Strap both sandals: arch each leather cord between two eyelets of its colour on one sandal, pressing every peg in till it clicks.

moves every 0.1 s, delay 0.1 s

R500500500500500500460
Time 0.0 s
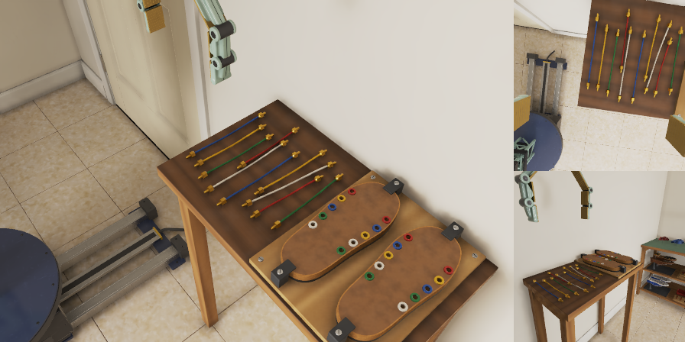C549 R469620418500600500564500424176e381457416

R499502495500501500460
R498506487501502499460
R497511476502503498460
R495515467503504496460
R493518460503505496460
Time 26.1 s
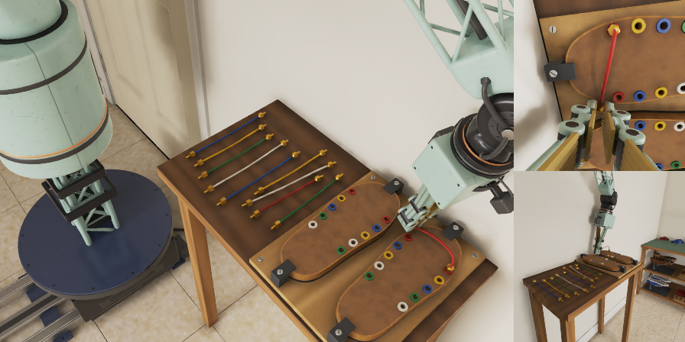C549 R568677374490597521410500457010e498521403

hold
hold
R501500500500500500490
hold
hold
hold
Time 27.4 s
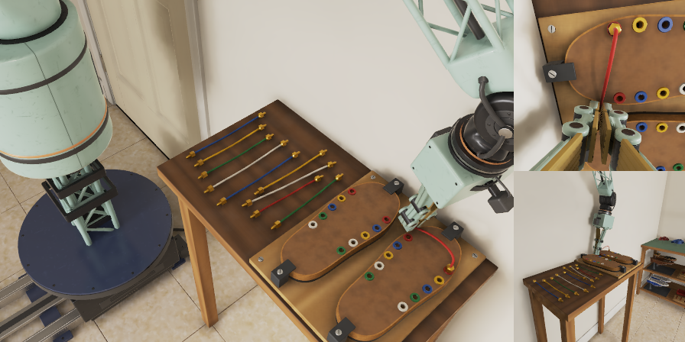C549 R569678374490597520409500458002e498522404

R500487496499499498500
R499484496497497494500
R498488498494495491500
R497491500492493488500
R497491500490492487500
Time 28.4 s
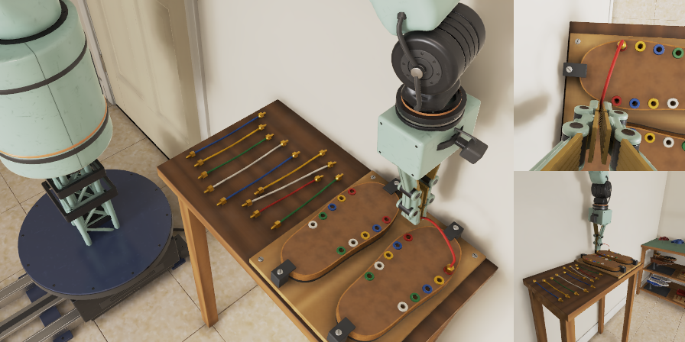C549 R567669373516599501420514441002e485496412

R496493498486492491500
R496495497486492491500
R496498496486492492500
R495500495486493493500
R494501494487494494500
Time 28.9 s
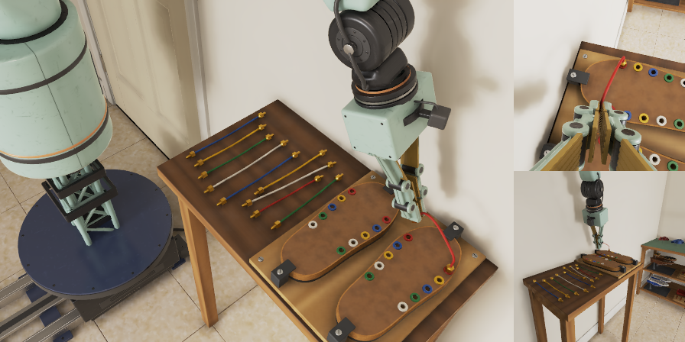C549 R565666371536591480434510425002e480488418

R493503493488495496500
R496504495490496497500
R497507497494498499500
R498509498497499499500
R499508499499500500500
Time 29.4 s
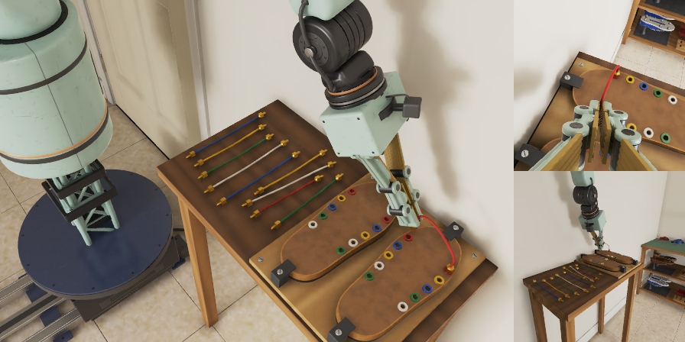C549 R563667369545583468441500419002e482489419

hold
hold
hold
R500503500
R499506500
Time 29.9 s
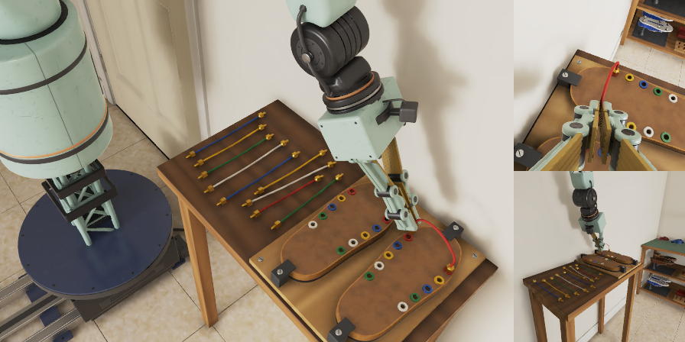C549 R563669369545583467441500419002e483491419

R500508499
R500506500
R500505500
R500504500
R500503500
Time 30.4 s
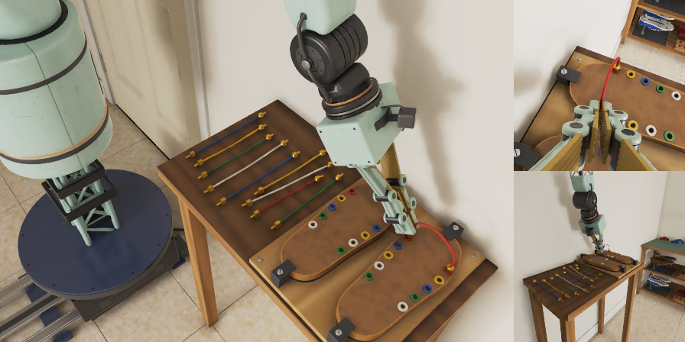C549 R562672369545583467441500419002e485493418

hold
hold
hold
R500503500
R499504500
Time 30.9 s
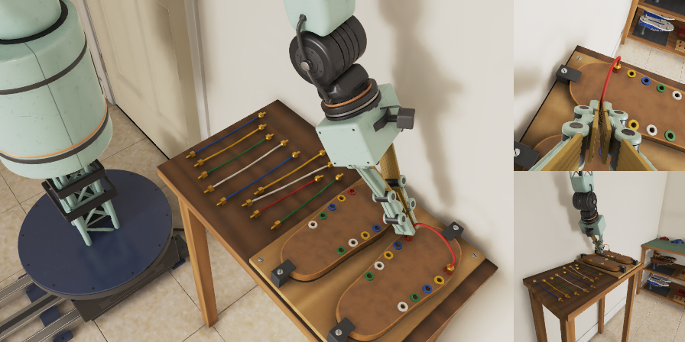C549 R562673369545583467442500419002e485493418

R499505500
R500505500
R501507499
R501510499
R501511498
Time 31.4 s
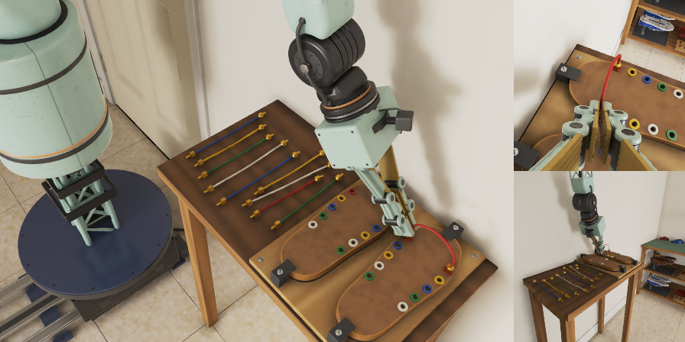C549 R562674369545583467442500419002e486494418

R502511498
R502510498
hold
hold
R501505499
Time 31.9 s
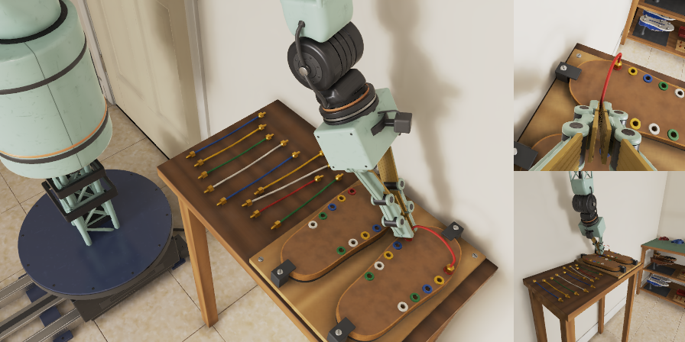C549 R562675369546582467441500419002e486495417

R500500500
R500498500
R500497499
hold
hold
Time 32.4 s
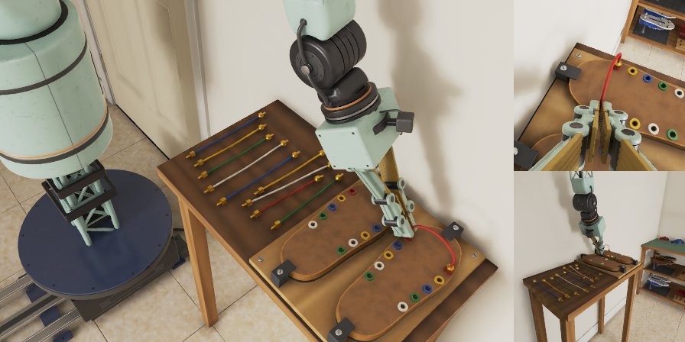C549 R562674369545583467442500419002e486495417

R500498500
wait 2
R500500500
R500502500500500500510
R500502500500500500507
hold
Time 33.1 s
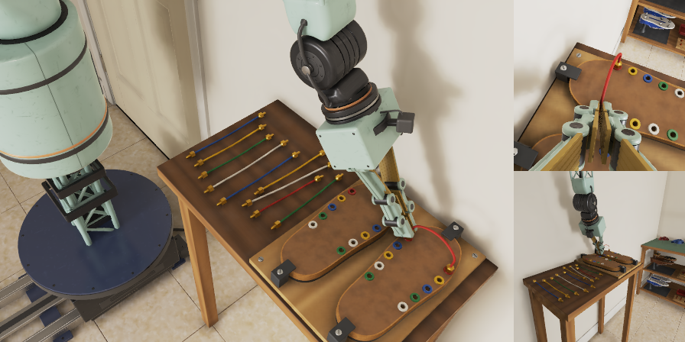C549 R562675369545583467442500419005e486495417

hold
R499499501
R495494504500499499500
R491490508499497499500
R487489513498493498500
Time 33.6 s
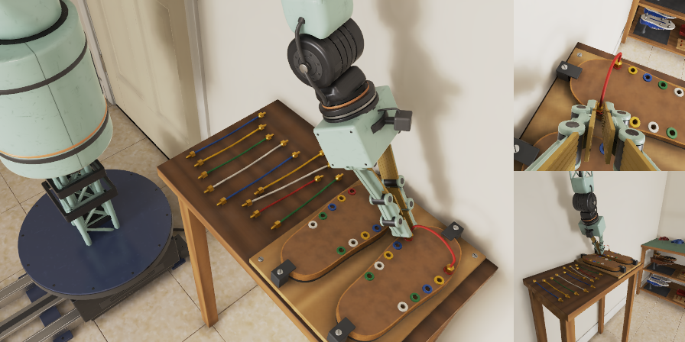C549 R561673370546583468442500418009e485494418

R486493518498489496500
R484496521498485495500
R483498524498483494500
R483499525498482494500
R483499525499482493500
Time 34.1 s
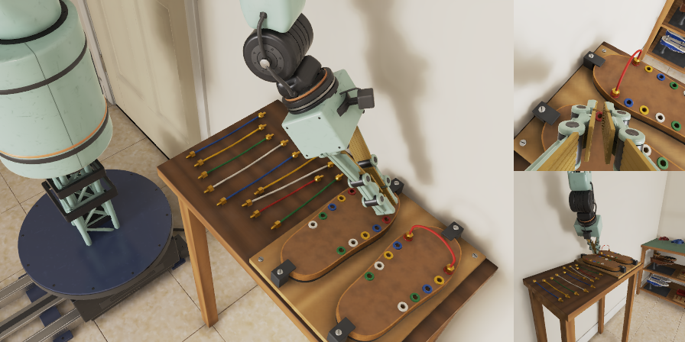C549 R553670380558577475462499408009e481490416

R483500525500481493500
R483500524500481493500
R483500524500481493500
R483500524501481492500
R484501523502481492500
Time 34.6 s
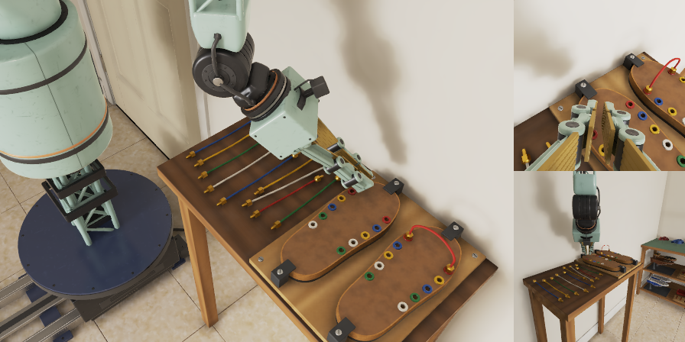C549 R545669393572569493492498400009e477492406

R484501523503481492500
R485501523503481493500
R484501523503480493500
R484502523503480492500
R484502522504481492500
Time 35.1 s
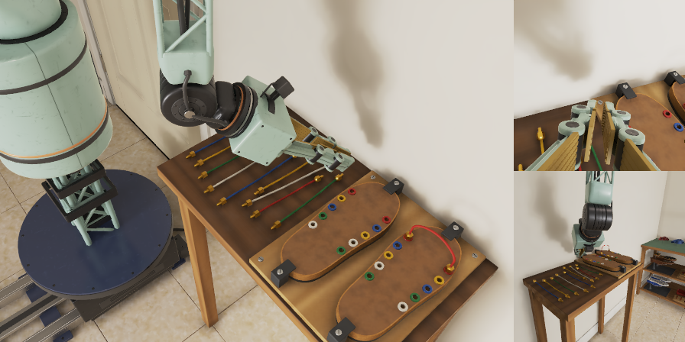C549 R537669405578560517523499403009e472499391

R485503522504481493500
R485503523504481493500
R487505521504482494500
R488506519505483494500
R492510515504486496500
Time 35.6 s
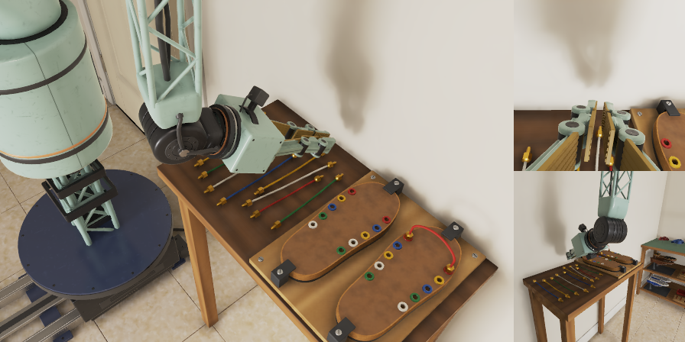C549 R530671417575550543550499414009e469509378

R496514512503490497500
R500515509502494498500
R502515504
R502509501
hold
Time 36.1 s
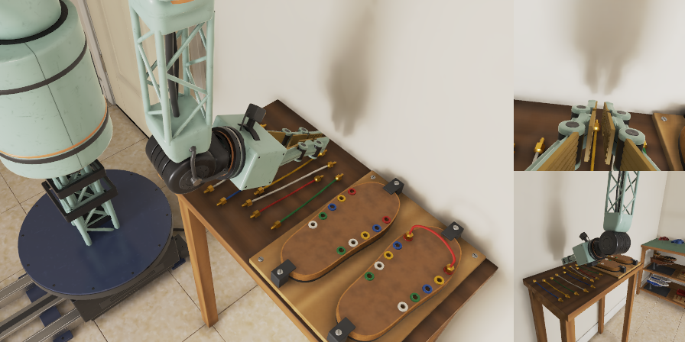C549 R528677421571545554561500421009e472520372

hold
hold
R501506501
R502512502
R502516502
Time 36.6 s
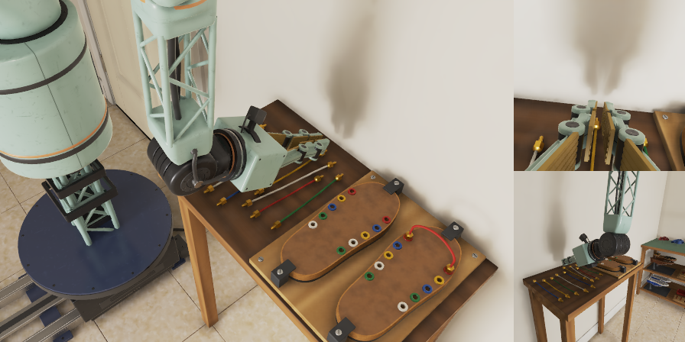C549 R529679422571545554561500421009e472522372

R501515502499499500500
R500512501
R500508500
R500504500
hold
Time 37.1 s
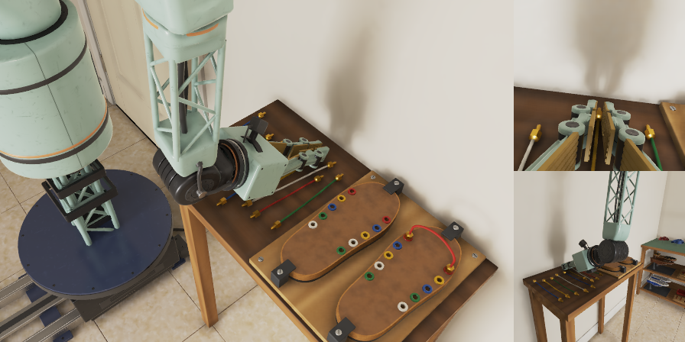C549 R529685422570545555562500421009e475529370

R500501500500500501491
hold
hold
hold
hold
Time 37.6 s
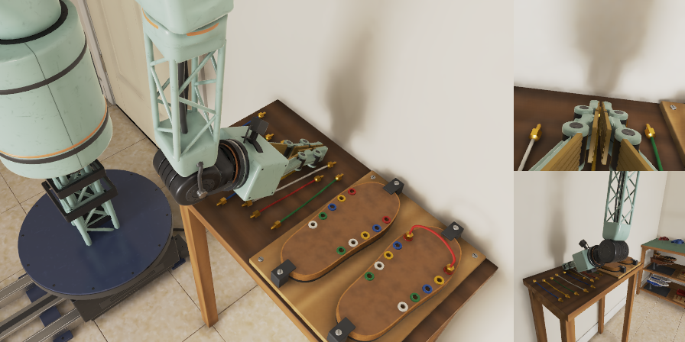C549 R529685422570546555562500421002e475528370

hold
hold
R500492500
R499482499500501500500
R499469496498502501500
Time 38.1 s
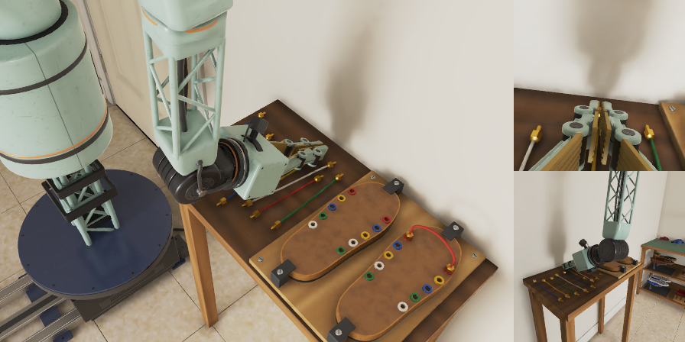C549 R529684422570546555561500421002e475528371

R499463494497502503500
R500464495495504508500
R501469496494506512500
R502472497492508515500
R502472495492509515500
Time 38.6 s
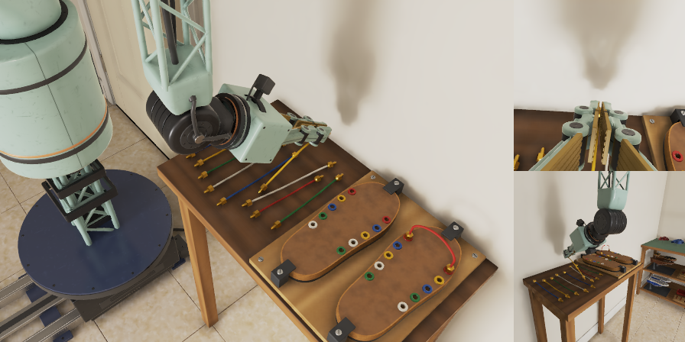C549 R529666420568558545555501416002e468503383

R502471495491511514500
R502470494490512513500
R503469494490514512500
R505469491490515510500
R506471489490515509500
